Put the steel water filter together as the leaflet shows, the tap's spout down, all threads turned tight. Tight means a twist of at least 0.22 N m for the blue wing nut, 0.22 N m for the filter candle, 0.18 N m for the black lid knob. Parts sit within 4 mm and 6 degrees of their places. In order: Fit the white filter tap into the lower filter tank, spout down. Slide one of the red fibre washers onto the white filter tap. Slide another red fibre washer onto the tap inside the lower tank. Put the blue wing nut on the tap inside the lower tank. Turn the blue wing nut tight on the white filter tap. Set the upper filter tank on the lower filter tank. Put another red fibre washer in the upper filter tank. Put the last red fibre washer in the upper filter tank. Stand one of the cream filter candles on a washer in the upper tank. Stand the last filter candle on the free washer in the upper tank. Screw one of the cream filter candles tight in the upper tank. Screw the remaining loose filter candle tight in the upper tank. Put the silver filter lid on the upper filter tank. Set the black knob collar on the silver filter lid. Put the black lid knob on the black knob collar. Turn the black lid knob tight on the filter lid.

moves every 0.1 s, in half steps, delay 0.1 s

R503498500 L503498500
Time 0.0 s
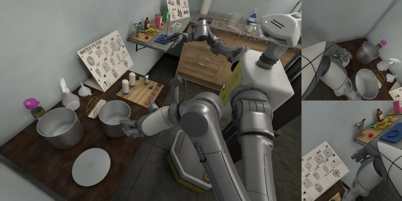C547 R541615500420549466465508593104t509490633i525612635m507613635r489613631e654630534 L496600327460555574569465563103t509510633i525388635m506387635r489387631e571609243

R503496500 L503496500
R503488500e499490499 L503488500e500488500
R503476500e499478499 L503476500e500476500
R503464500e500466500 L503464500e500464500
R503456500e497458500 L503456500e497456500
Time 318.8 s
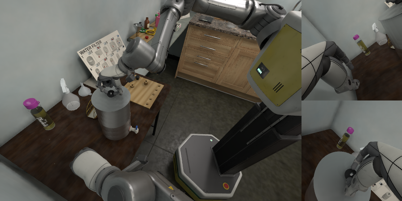C547 R465611358496600499402497517013t516530622i518571624m507548570r489545562e537533428 L460626291468593519580537454016t515472634i516426635m507454580r489456571e571565230

hold
hold
R503496503
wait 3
Rt500503499i500497499
Rt500501500i500499500
Rt500499500i500501500
hold
R503498503t500498500i500502500
Rt499496500i499504500m500499504r500499503
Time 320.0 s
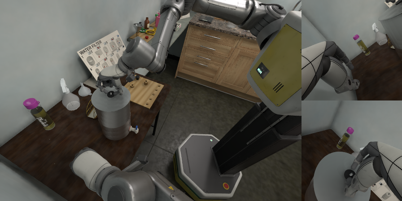C547 R465611358496600499402497517015t516529622i518572624m507548570r489545562e537533429 L460626291468593519580537454016t515472634i516426635m507454580r489456571e571565230

Rt499493500i499507500m500500506r500499506
Rt499493500i499507500m500499508r500498507
Rm500500506r500499506
hold
Rm500500502r500500502
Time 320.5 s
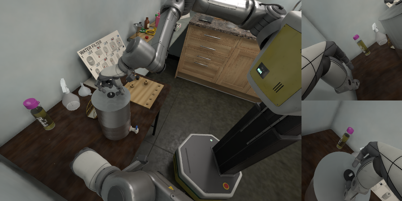C547 R465611358496600499402497517026t515522622i517580624m507547579r489543571e537533429 L460626291468593519580537454016t515472634i516426635m507454580r489456571e571565230

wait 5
R503492503
R503482503
R501462501
R501438501e505462494
R504440501
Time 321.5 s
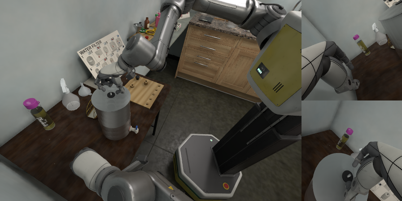C547 R465606358496600499402497517026t515521622i517580624m507547580r489543571e538528429 L460626291468593519580537454016t515472634i516426635m507454580r489456571e571565230

R504466501
hold
R500498503
hold
hold
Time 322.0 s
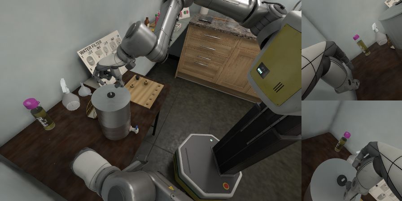C547 R465600358497600499402497517026t515521622i517580624m507547580r489543571e539525429 L460626291468593519580537454016t515472634i516426635m507454580r489456571e571565230

hold
Rt499498503i499504504
Rt498489509i499514510
Rt495478512i499525511
Rt495474508i501525506
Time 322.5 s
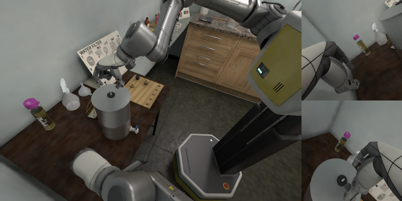C547 R465600358496600499402497517044t512511632i515596635m507547580r489543571e539525429 L460626290468593519580537454016t515472634i516426635m507454580r489456571e571565230

Rt496480502i501514501
Ri501506498
Rt499496499
hold
hold
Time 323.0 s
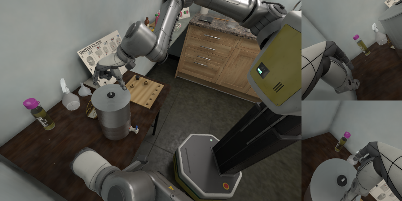C547 R465600358496600499402497517074t509490633i516612634m507547580r489543571e539525429 L460626291468593519580537454016t515472634i516426635m507454580r489456571e571565230

Rt500499500
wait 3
R508496527t500503501i500492502
R514494556t501506501i500488502
R520500591500498500500t501509501i500486501
R525512612t502510500i500488500e521498590
R527530619500498497500t502509500i500490500e527506595
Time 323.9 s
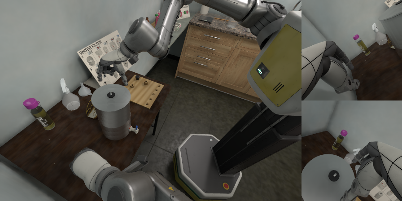C547 R468600371496600499401496516059t510497634i516598636m507547580r489543571e542524445 L460626290468593519580537454016t515472634i516426635m507454580r489456571e571565230

R525544618500496497500t502509500i500490500e528520591
R525552612t502510500i500490500e531528588
R525556612501498499500t502510500i500495500e533530582
R525556612500498497500t502510500i500496500e536530576
R525556612500498497500t501504500i500499500e540530575
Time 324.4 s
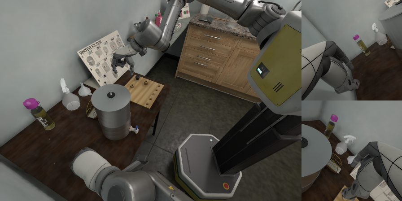C547 R474612401497600500401497514037t512512634i516585636m507547580r489543571e551529469 L460626290468593519580537454016t515472634i516426635m507454580r489456571e571565230

R525554612501498499500t500501500i501494499m500500499r500500499e543532572
R525556612501496499500t500497500i500498500m500500501r500500501e543530563
R524558614t500501500e547528562
R523556611500498500500t500503500m500500501r500500501e546528556
R525554612500498500500t501504500e546526550
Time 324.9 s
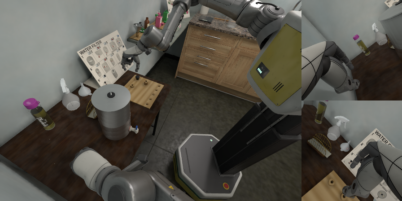C547 R480627430499600500401499511033t513515634i516582636m507547581r489543572e564537486 L460626291468593519580537454016t515472634i516426635m507454580r489456571e571565230

R523554611499498499500t500500499i500499500
R523556611499498499500t500504499i500495499m500500499r500500499
R523558608500496500500t500501500i500499500
R523562602i500499500
R521564590500498500500t500501500i500502500
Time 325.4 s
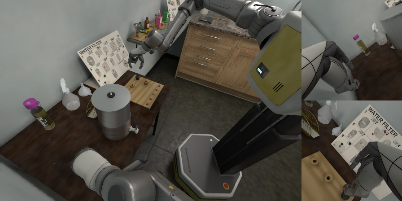C547 R486643459500600500400500508028t513519634i516580635m507547580r489543571e576545498 L460626291468593519580537454016t515472634i516426635m507454580r489456571e571565230

R516566560t500501500m500500501r500500501e506542505
R508560527e494540495
R505538507i500501500e494534495
hold
hold
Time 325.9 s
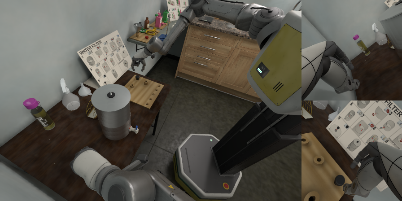C547 R488657470500600500400500508028t513519634i516581635m507547580r489543572e578553499 L460626291468593519580537454016t515472634i516426635m507454580r489456571e571565230

hold
hold
hold
R500500497
R498498496
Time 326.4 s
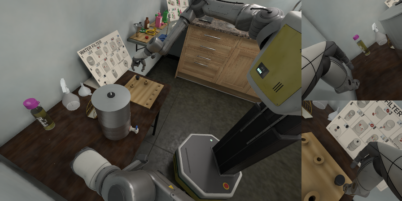C547 R488657470500600500400500508029t513519634i516582635m507547581r489543572e578553499 L460626291468593519580537454016t515472634i516426635m507454580r489456571e571565230

hold
hold
hold
R503514500
R503532500
R503548500
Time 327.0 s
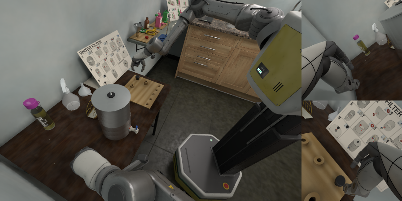C547 R488659470500600500400500508029t513519634i516582635m507547581r489543572e578556498 L460626291468593519580537454016t515472634i516426635m507454580r489456571e571565230

R501554501
R501548501
R503534503
R503520500
R503512500
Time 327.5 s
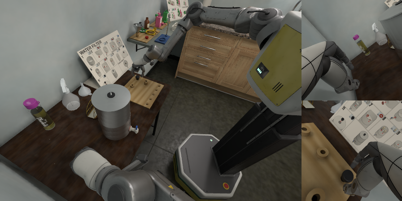C547 R488671470500600500400500508029t513519634i516582635m507547581r489543572e577565497 L460626291468593519580537454016t515472634i516426635m507454580r489456571e571565230

hold
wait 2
Rt500501500i500499500
Rt501504500i500496500
hold
Rt501504500i500496500
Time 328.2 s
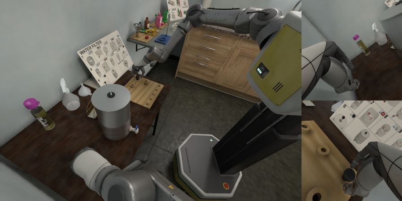C547 R488672470500600500400500508025t514521634i517579635m507547581r489543572e577566496 L460626291468593519580537454016t515472634i516426635m507454580r489456571e571565230

Rt501503500i500496500
Rt501503500i500496500
Rt501503500i500496500
Rt500503500i499496500
Rt500503500i499496500
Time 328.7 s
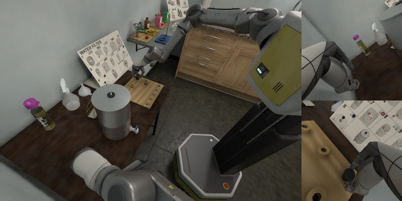C547 R488672470500600500400500508018t515526634i517574635m507547581r489543572e577566496 L460626291468593519580537454016t515472634i516426635m507454580r489456571e571565230

Rt501503500i500495500
Rt500504499i501495499m500500499r500500499
Rt501511498i502489497m500500497r500500497
Rt501517496i502484495m500500496
Rt501516496r500500497
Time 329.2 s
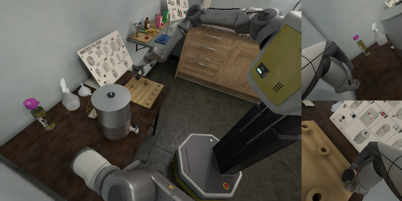C547 R488672470500600500400500508015t515528634i517571635m507547578r489543569e577566496 L460626291468593519580537454016t515472634i516426635m507454580r489456571e571565230

Rt501518495i502484495m500500497r500500497
Rt501518495m500500497r500500497
Rt501517496m500500497r500500497
Rt501517496m500500497r500501497
Rt501517496m500500497r500501497
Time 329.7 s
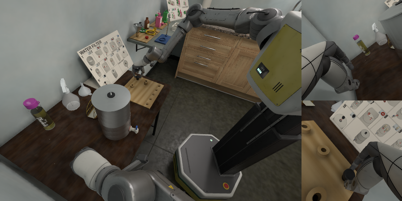C547 R488672470500600500400500508015t515528634i516571635m507547574r489544565e577566496 L460626291468593519580537454016t515472634i516426635m507454580r489456571e571565230

Rt501517495m500500497r500501497
Rt501517495m500500497r500501497
Rt501517495m500501497
Rt501517496r500501498
Rt501517496m500501498r500501499
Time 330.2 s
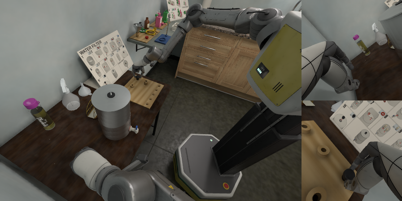C547 R488672470500600500400500508015t515528634i516571635m507548569r489545561e577566496 L460626291468593519580537454016t515472634i516426635m507454580r489456571e571565230

R503492500t501517496m500501499
R501480499501500499500t501517495r500501500
R501450496501496499500t501517495e487452499
R498420487500492500500t501517495
R496404466500478500500t501517495
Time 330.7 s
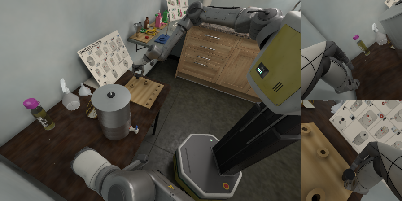C547 R488665470500600500400500506015t515528634i516571635m507549568r489547560e577557497 L460626291468593519580537454016t515472634i516426635m507454580r489456571e571565230

R492400441500464500500t500517496
R487402426500454500500t500517496 L503498500
R485402419500450500500t500517496
R485404413501452499500t500517495
R485406410500454497500t500517495
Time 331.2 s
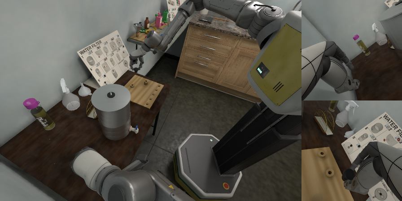C547 R484638451499600500405500467016t515528634i516571635m507549568r489547560e571535493 L460626291468593519580537454016t515472634i516426635m507454580r489456571e571565230

R484410407499456499500t500517495
R483412406500458500500t500517495
R481414405500460500500t500517495e446402393
R480412403500462500500t500517495e454424402
R483414406501462499500t500517496e467446418
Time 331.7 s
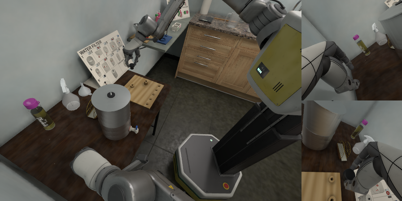C547 R479617428499600500422499438015t515528634i516571635m507549568r489547560e560510472 L460626291468593519580537454016t515472634i516426635m507454580r489456571e571565230

R486420409500462497500t500517496e470466429
R484426404500462497500t500517496e470486438
R484436399499462499500t500517495e466508448
R481452393499464499500t500517495e459530449
R479470389499466499500t500517495e452548446
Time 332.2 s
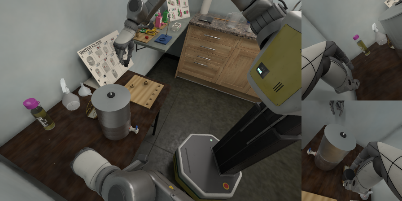C547 R474597400500600501450500413015t515528634i516571635m507549568r489547560e553506457 L460626291468593519580537454016t515472634i516426635m507454580r489456571e571565230

R478490385500468500500t500517495e448564439
R476500381499470501500t500517495e447568425
R477506379497472500500t499517495
R479504381497472500500t499517495
R484502399499476501500t499517495
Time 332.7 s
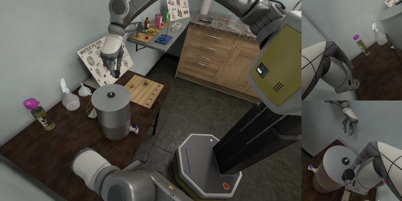C547 R468597372501600501474501404015t515528634i516571635m507549568r489547560e541520436 L460626291468593519580537454016t515472634i516426635m507454580r489456571e571565230

R489502425499482501500t499517495
R497500462499490501500t499517496
R501498490t499517496
Rt499517495
Rt499517495
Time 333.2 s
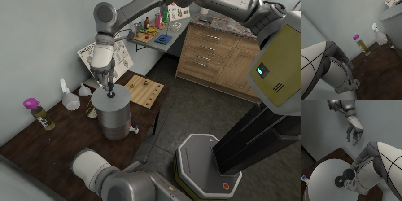C547 R465597358500600500485500401016t515528634i516571635m507549568r489547560e538525426 L460626291468593519580537454016t515472634i516426635m507454580r489456571e571565230

Rt499517495
Rt499517495
R503500503t499517495
R506500505t499517495
Rt499517495
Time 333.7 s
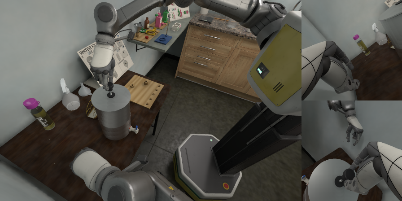C547 R465598358500600500485500401016t515528634i516571635m507549568r489547560e538525426 L460626290468593519580537454016t515472634i516426635m507454580r489456571e572565230

Rt499517495
Rt499517495
Rt499517495
R503504503t498517496
R503512503t498517496
R503520503t498517495
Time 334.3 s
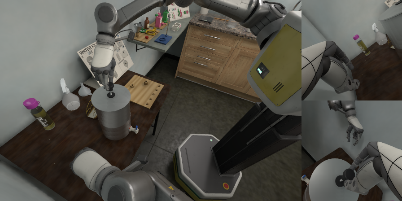C547 R465599358500600500485500401016t515528634i516571635m507549568r489547560e538526426 L460626291468593519580537454016t515472634i516426635m507454580r489456571e572565230

R503520503t498517495
R503518503t498517495
R503516503t498517495
R504514501t498517495
R504510501t498517495
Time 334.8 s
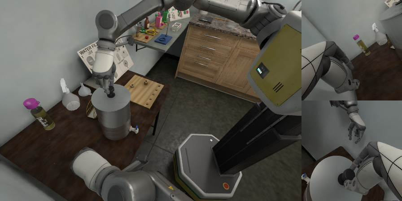C547 R465604358500600500485500401016t515528634i516571635m507549568r489547560e538529426 L460626291468593519580537454016t515472634i516426635m507454580r489456571e571565230

R504504504t498517495
R506502503t498518496
Rt498518496
Rt498517496
Rt498518495
R503502503500526500500t498518495
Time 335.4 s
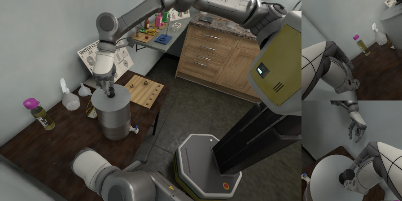C547 R465605358500600500484500401016t515528634i516570635m507549568r489547560e537530426 L460626291468593519580537454016t515472634i516426635m507454580r489456571e571565230

R504502501500574500500t498518495
R506502503500592500500t498518495i503485496
R506502503499574501500t498518495
R504502501501552501500t498518495
R506502500500544500500t498518495
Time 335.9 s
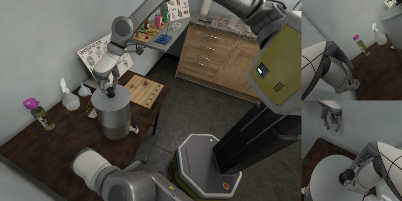C547 R465605358500600500432500427016t515528634i517570635m507549568r489547560e542513425 L460626291468593519580537454016t515472634i516426635m507454580r489456571e571565230

R506502500500542500500t498518495
R506502500500540500500t498518495
R506502500501540499500t498518495e507484447
R504502501500532500500t498518495
Rt498518495
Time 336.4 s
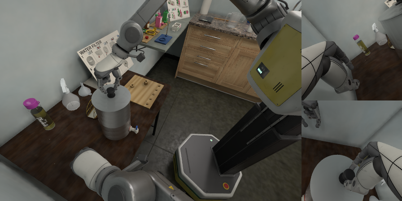C547 R465605358500600499410499456016t515528634i517571635m507549568r489547560e545504414 L460626291468593519580537454016t515472634i516426635m507454580r489456571e571565230

Rt498518495
Rt498518495
Rt498518495
Rt498518495
Rt498518495
Rt498518495
Rt499518495
R503498503t499518495
Rt499518495
Rt499518495
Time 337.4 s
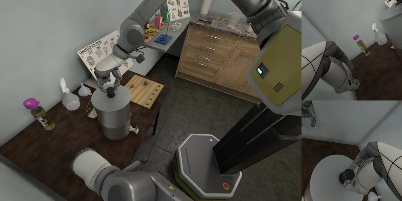C547 R465605359500600500410500456016t515528634i517571635m507549568r489547560e545504414 L460626291468593519580537454016t515472634i516426635m507454580r489456571e571565230

Rt499518495
R503498503t499518495
Rt499518495
Rt499518495
Rt499518495
Rt499518495
Rt499509498i500492498
Rt500499500i500499500
Ri500501500
hold
Rt500499500i500501500
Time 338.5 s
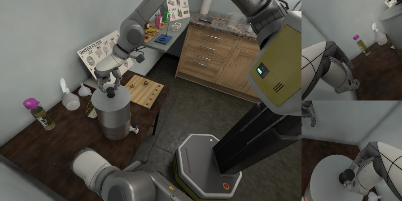C547 R465605359500600500410500456019t514525634i517573635m507549568r489547560e545504414 L460626291468593519580537454016t515472634i516426635m507454580r489456571e571565230

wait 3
R503496500i501500500
R503490500
R503484500
R503478500
R504476501501496499500i499502500m500499505r500498505e496506513
R503474503501486499500m500499506
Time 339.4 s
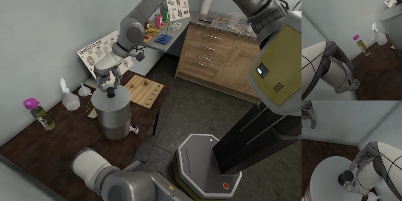C547 R465601358500600500411500455019t514525634i518574635m507548569r489546561e546502414 L460626290468593519580537454016t515472634i516426635m507454580r489456571e571565230

R502468504500474500500m500500506r500499506
R501460501500464500500i499501500m499500507r500499506
R503458503500464500500r500499505
R503466503499472499500m500500502r500499504
R504480501499482499500m500500502
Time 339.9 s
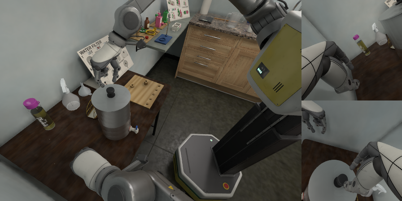C547 R465593358500600501424501435020t514525634i517576636m506547578r489544570e544506427 L460626291468593519580537454016t515472634i516426635m507454580r489456571e571565230

R501490501m500500502
hold
hold
Rm500500501
R504498501
R504496496497498503500
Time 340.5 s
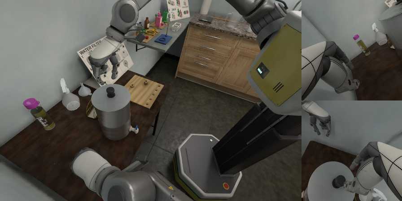C547 R465591358501600501428501431020t514525634i517576636m507547580r489544571e544507428 L460626291468593519580537454016t515472634i516426635m507454580r489456571e571565230

R504492484495494506500
R502490472490490508500e493518496
R500484459488488510500e491520492
R500480449485486513500e491522492
R497476443484484518500e490526493
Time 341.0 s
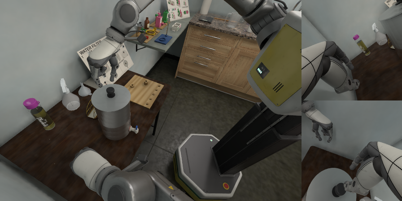C547 R464588349493599492435489425020t514525634i517576636m507547580r489544571e543509428 L460626291468593519580537454016t515472634i516426635m507454580r489456571e571565230

R494472441484484521500e488530495
R492470444484488523500e487532496
R488468448484492526500e489534498
R484472455486494528500e487538499
R481478464491498527500e487538496
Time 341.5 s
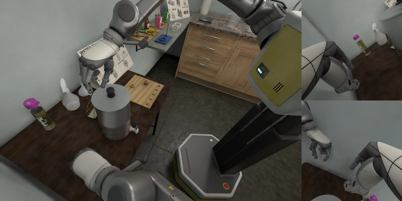C547 R460581333474594478448467421020t514525634i517576636m507547580r489544571e541515427 L460626291468593519580537454016t515472634i516426635m507454580r489456571e571565230

R480486474497502524500e487540494
R484496485504504520500e488540495
R484506496511506515500e489544498
R488518508515510508500e489548498
R488522519515514498500e489554498
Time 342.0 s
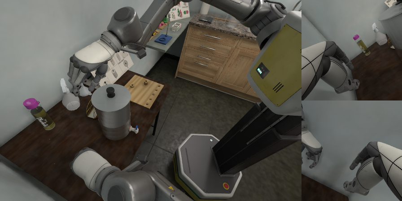C547 R454580329460590482450463421020t514525634i517576636m507547580r489544571e539523427 L460626291468593519580537454016t515472634i516426635m507454580r489456571e571565230

R493526531515516487500e489558501
R506530541517512475500e489562501
R516528547518504471500e492560503
R521520551518492471500e493558502
R518510554517482475500e496554502
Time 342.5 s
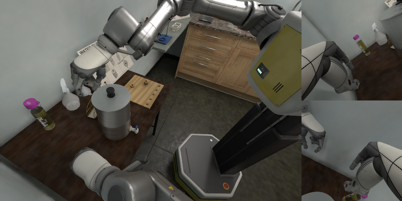C547 R455588339476597499440484422020t514525634i517576636m507547580r489544571e537538430 L460626291468593519580537454016t515472634i516426635m507454580r489456571e571565230

R520506556513476480500e499552504 Le495500506
R521504554509472481500e497544503
R522504550505470483500e502538504
R523502543501470484500e503538500
R522500539498474487500e500534497
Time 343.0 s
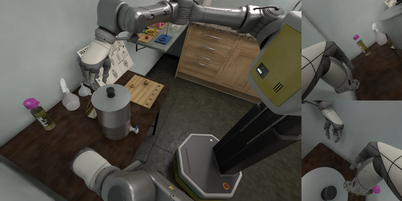C547 R462591353494600503462501408020t514525634i517576636m507547580r489544571e537550434 L460626291468593519580537454016t515472634i516426635m507454580r489456571e572565230

R520498532495478490500e498524496
R518502525495482493500e498518496
R512498516498486496500e501508493
R508498510500492497500e499508486
Re498504485
